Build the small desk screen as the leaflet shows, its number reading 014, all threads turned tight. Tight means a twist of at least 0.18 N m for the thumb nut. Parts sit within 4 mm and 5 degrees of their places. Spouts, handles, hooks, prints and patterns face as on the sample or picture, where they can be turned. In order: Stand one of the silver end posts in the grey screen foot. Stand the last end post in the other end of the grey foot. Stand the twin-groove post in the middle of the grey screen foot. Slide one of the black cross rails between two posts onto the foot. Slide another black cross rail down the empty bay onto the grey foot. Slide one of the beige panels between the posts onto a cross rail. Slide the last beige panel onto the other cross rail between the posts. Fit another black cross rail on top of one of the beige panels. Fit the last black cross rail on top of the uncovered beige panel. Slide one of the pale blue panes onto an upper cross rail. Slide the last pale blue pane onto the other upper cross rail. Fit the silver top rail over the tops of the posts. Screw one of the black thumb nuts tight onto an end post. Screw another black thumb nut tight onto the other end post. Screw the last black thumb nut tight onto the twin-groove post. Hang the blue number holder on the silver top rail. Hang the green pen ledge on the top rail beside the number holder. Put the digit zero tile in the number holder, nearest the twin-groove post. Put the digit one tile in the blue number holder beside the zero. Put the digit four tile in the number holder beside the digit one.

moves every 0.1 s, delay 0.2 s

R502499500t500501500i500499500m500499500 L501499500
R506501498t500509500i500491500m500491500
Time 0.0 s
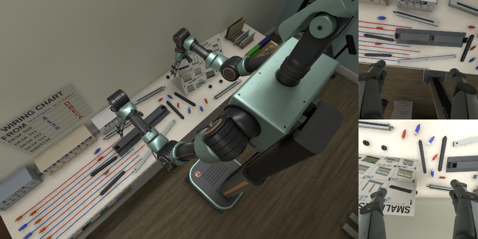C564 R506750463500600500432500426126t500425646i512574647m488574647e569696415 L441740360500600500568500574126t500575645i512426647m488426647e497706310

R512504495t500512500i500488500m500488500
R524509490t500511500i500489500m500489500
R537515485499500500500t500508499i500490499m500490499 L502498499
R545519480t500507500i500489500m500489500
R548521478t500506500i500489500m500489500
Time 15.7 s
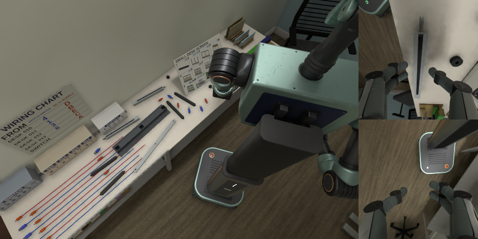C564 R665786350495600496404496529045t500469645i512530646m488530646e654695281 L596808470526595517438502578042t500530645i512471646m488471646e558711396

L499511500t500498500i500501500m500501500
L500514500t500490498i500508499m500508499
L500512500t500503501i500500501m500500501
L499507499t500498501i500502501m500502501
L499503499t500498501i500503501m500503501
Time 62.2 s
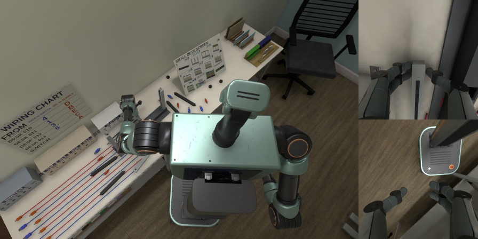C564 R602811325496600495400496504045t500469645i512530646m488530646e608721255 L427814406498600501575502434031t500525645i512477647m488477646e443733331

L501478499m500499500
L501484499
L501492499
L500496500
L500498500
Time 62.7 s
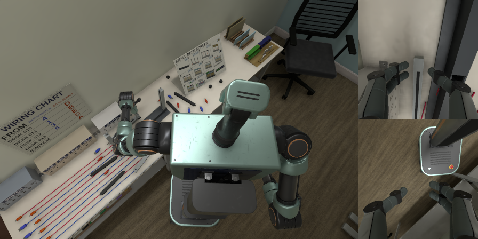C564 R602811325496600495400496504045t500469645i512530646m488530646e608721255 L427806406498600501575502434039t500529646i512473647m488473647e439732328

hold
hold
hold
L500499498501497500500t500502500i500498500m500498500
L498498497501494499500
L496496494501489498500
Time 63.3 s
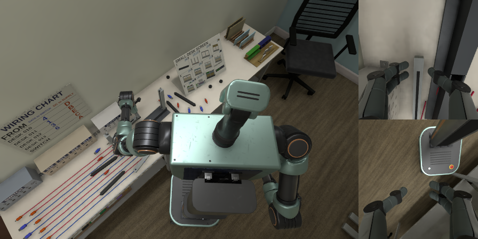C564 R602811325496600495400496504045t500469645i512530646m488530646e608721255 L427805406498600501575502434039t500529646i512473647m488473647e439731328

L495494493502484497500
L494495490502481497500
L489496487502480497500m500498500
L491495490503480495500
L492494490502480496500
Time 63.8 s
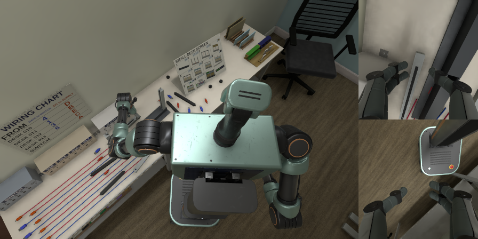C564 R602812325496600495400496504045t500469645i512530646m488530646e608721255 L425803403501600504589501455042t500530646i512471647m488472647e435730324

L490495489502480496500i500495500
L492495490502480495500
L494495491501480494500i500499500
L494494491501480494500
L494494491501481495500
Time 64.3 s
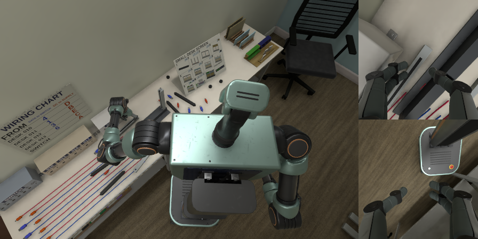C564 R602811325496600495400496504045t500469645i512530646m488530646e608721255 L421801398506599510599495489043t500530646i512471647m488471647e426724316

L494494491501481495500
L494494491501480495500
L494494491500481495500
L494495491500481494500
L493495491500481494500
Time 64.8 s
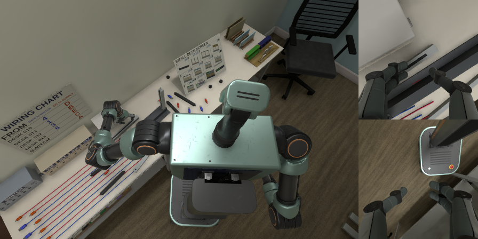C564 R602811325496600495400496504045t500469645i512530646m488530646e608721255 L418798394511598515596485525043t500530646i512471647m488471647e419717310

L494494490500481494500
L494494491500481494500
L494495491499481494500
L494495491499481493500
L494495491499482493500
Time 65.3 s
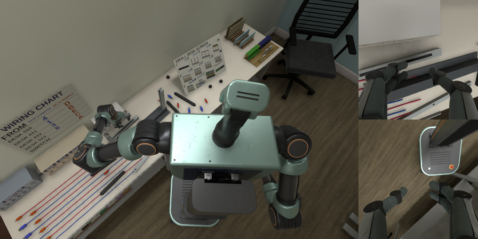C564 R602811325496600495400496504045t500469645i512530646m488530646e608721255 L415796389516597519582477553043t500530646i512471647m488471647e411707306

L493496491499482493500
L493498491499481493500
L493500491498482493500
L492501491498482493500
L492502492498482493500
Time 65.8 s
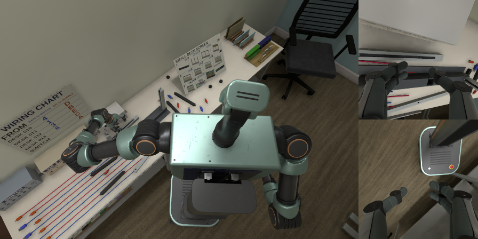C564 R602811325496600495400496504045t500469645i512530646m488530646e608721255 L411794384521595524552469579043t500530646i512471647m488471647e406697304

L492502492498482493500
L493502492498481492500
L492503491497481492500
L492503492497482492500
L492503491497482491500
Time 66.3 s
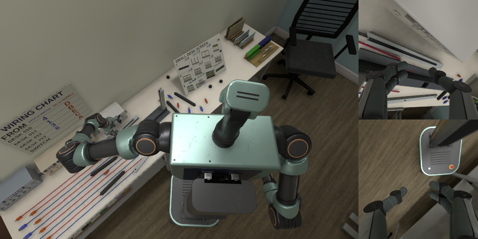C564 R602811325496600495400496504045t500469645i512530646m488530646e608721255 L406796380526593528518467593043t500530646i512471647m488471647e404692303

L493502492497483492500
L492502492497483492500
L493502492497483491500
L493503491497482491500
L492503491496482491500
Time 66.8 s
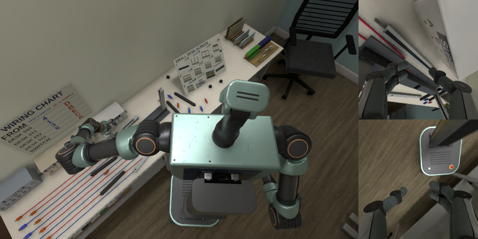C564 R602811325496600495400496504045t500469645i512530646m488530646e608721255 L402797376530590532483472594043t500530646i512471647m488471647e404691302

L492503492496483491500
L493502492496483490500
L493502492496483490500
L492503492495484491500
L492503492495484491500
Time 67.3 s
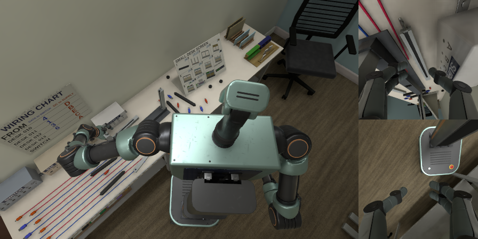C564 R602811324496600495400496504045t500469645i512530646m488530646e608721255 L398799372535586537450484585043t500530646i512471647m488471647e405693300

L493504492496484490500
L495508494497487492500
L496514496497491495500
L498514498498496498500
L500513499499498499500
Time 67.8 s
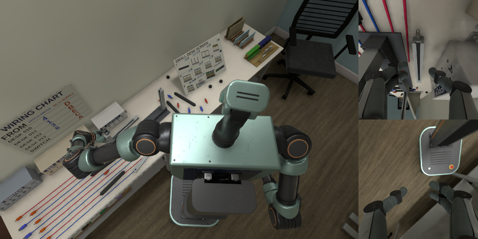C564 R602811324496600495400496504045t500469645i512530646m488530646e608721255 L394803368538583540428500569043t500530646i512471647m488471647e407699299

L501507500
hold
hold
hold
hold
L501499500
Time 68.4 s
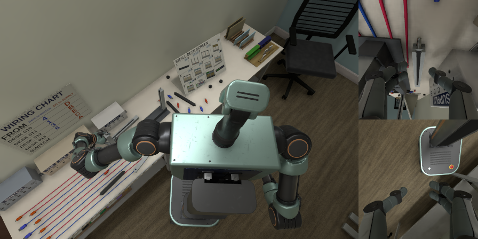C564 R602811324496600495400496504045t500469645i512530646m488530646e608721255 L394807368539583540426502567043t500530646i512471647m488471647e411706301

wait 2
L501502500t500497500i500502500m500502500
L502506499t500491498i500506499m500507499
L502511499t500496499i500502499m500502499
L501514500t500490497i500508498m500508498
L501512500t500503501i500500501m500499501
L501507500t500499501i500502501m500502501
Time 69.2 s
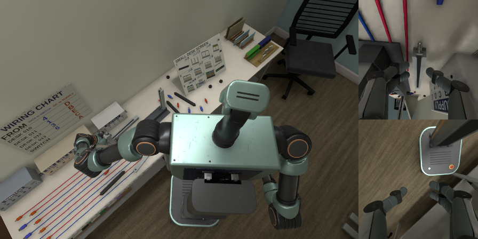C564 R602811324496600495400496504045t500469645i512530646m488530646e608721255 L394811367539583540426502567033t500525645i512474646m488475646e413709302

L501503500t500498501i500502501m500503501
L501501500i500504500
Lt500496500i500505500m500505500
Lt500496500i500505500m500505500
L500500500t500496500i500505500m500505500
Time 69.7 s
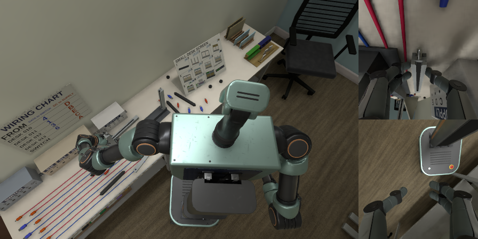C564 R602811324496600495400496504045t500469645i512530646m488530646e608721255 L394814368539583540426502567025t500521645i512478646m488479646e416713304

Lt500501500i500505500m500500499
Lt500495498i500504498m500505498
Lt500482492i500513495m500515494
Lt500470485i500521491m500523491
Lt500470484i500522491m500523490
Lt500470483i500524490m500525489
L501497500t500472485i500522491m500524490
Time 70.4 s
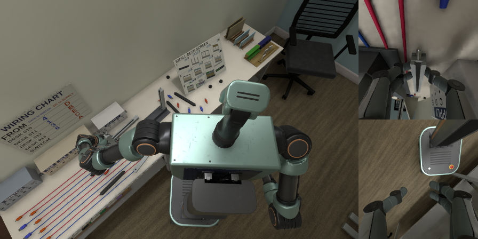C564 R602811324496600495400496504045t500469645i512530646m488530646e608721255 L394814368539583540426502567019t500518645i512482646m488482646e416713305

L501492500t500478490i500518494m500519493
L500481500501500500500t500479491i500517494
L501472502501501500500
L506470505503504501500m500519493
L511473509505508503500t500476488i500519492m500521491
